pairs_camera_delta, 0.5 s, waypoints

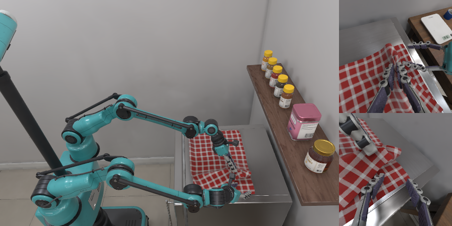R 360 379 1237, 63 11 77, 69 37 -62, 64. L 329 280 1266, 50 83 26, -30 45 -84, 8. Camera 2005, -9 -75 -65

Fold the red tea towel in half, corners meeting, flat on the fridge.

R: position x=+0 y=+0 z=-1 | L: position x=+0 y=-1 z=-1 grip=-3
